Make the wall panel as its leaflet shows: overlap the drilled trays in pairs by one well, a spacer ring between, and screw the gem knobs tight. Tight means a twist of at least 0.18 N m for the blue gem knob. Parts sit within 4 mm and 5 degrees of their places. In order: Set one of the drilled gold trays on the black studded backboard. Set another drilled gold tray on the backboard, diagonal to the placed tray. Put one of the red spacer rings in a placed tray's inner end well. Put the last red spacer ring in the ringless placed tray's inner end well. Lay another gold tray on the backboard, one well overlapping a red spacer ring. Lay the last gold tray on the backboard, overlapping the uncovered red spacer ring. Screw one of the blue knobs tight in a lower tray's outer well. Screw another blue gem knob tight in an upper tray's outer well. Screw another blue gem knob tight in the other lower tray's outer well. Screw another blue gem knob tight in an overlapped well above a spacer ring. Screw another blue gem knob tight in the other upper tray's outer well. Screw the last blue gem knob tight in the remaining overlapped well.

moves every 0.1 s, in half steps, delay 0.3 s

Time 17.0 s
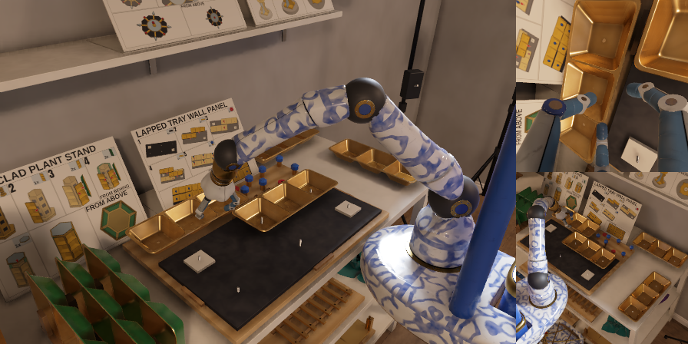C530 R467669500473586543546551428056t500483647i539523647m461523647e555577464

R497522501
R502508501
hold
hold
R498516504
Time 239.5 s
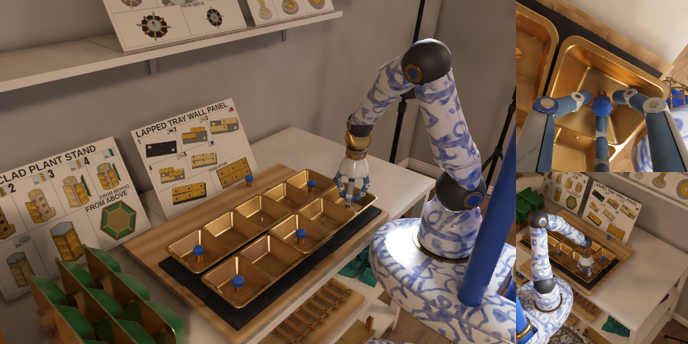C530 R573680526501600501575500434037t500473646i522513647m476513647e588559471

R499498502498382499500
R499500502500384500500
R500500500500382500500
R500500500498382499500
R500500500498382499500
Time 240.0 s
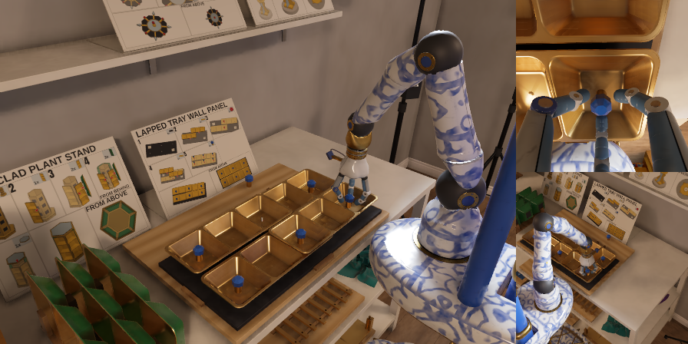C530 R573680526500600501593500536039t500472647i523514647m476513647e596556477

R500500500500382500500
R500498500500384500500
R500498500500382500500
R500500500500382500500
R502500501500382500500
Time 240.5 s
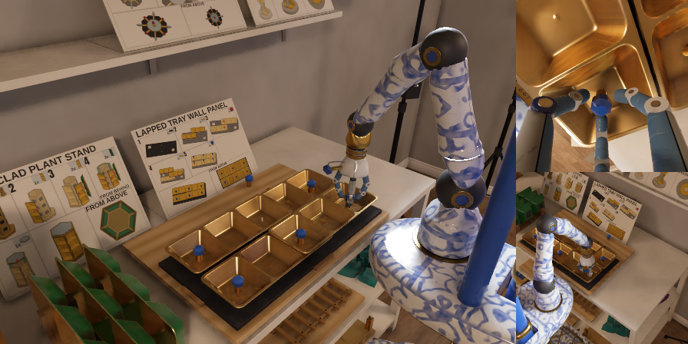C530 R573680526500600500511500599039t500472647i523514647m476513647e600555481

R500500500500382500500
R500500500500382500500
R500500500500382500500
R500500500500382500500
R500500500500382500500
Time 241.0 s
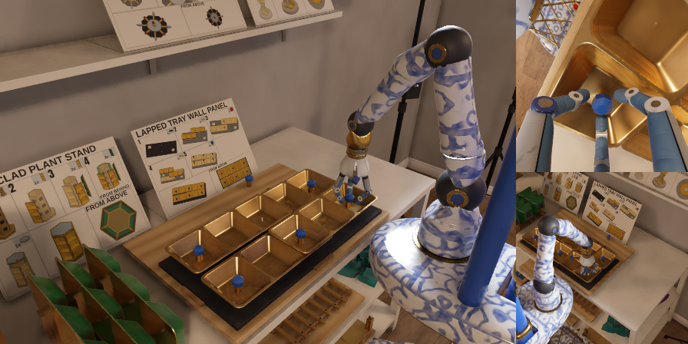C530 R573680526500600500417500555039t500472647i523514647m476513647e603555484

R500500500500384500500
R500500500502382501500m500501500
R500500500502382501500
R500498500501382498500
R500498500501382498500
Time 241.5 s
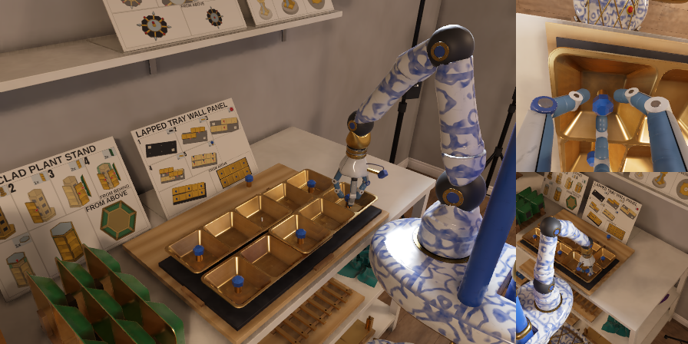C530 R573680526500600499413500451039t500472647i523514647m476513647e605555486

R500500500500382500500
R502500501500382500500
R502500501500396500500e502500501
R500500500500426500500
R498500499500448500500e515500511
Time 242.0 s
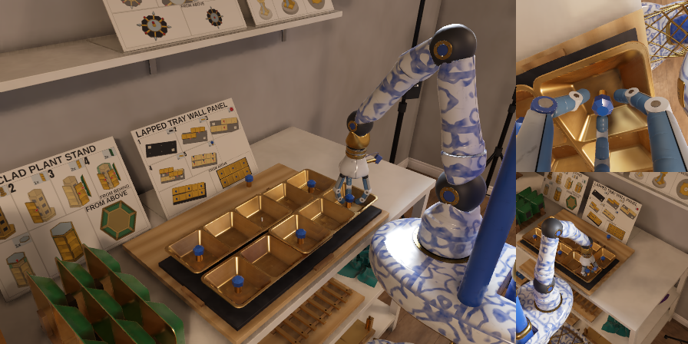C530 R573680526500600500503500400039t500472647i523514647m476514647e607555488

R500500500500456500500e533502529
R502500501500458500500e545504541
R501500498499456502500e551508546
R499500497499446502500e564518561
R500500500499440502500e577528576
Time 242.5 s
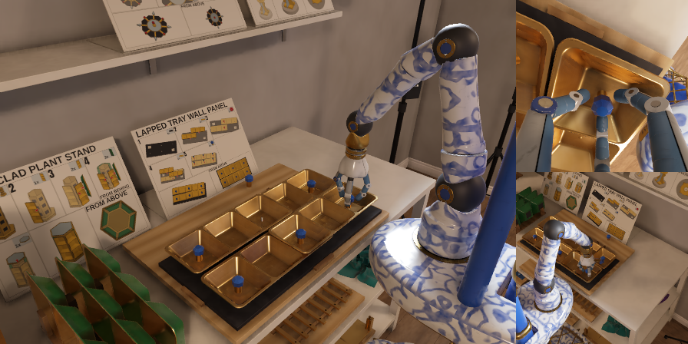C530 R573680526501600500565499424039t500472647i523514647m476514647e611555491

R499498502499458502500e558524556
R497498501
hold
hold
R502500501500502500500t500503500i498499500m502499500e505502503
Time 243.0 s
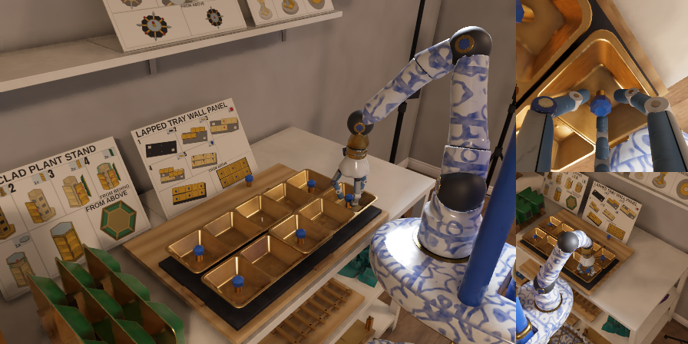C530 R573680527500600500592500460039t500472647i523514647m476514647e626560506

R500500500500504500500t500506500i496497500m504497500e508504506
R500500500500506500500i496497500m504497500e508504506
R500498500500506500500t500506500i496497500m504497500e508504506
R500498500500506500500t500506500i495497500m504497500e507504508
R500500500500510500500t500501500i495498500m505497500e507504508
